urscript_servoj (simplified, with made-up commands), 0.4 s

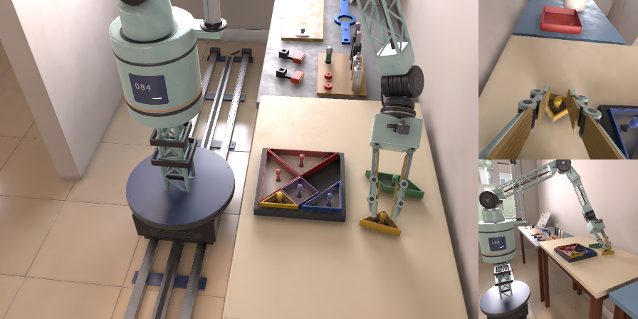R joints -70 62 92 98 -48 -34, 575 764 57, 76 -7 -64, -9 -100 0, 36. Torso joints 187. Camera 1414 556 1015, -71 -14 -69, -16 99 -4
servoj([-1.2208, 1.0831, 1.6108, 1.7110, -0.8442, -0.5995])
rq_move(203)
set_torso([0.187])

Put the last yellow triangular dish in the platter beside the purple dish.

servoj([-1.2201, 1.0812, 1.6171, 1.6990, -0.8396, -0.5944])
rq_move(255)
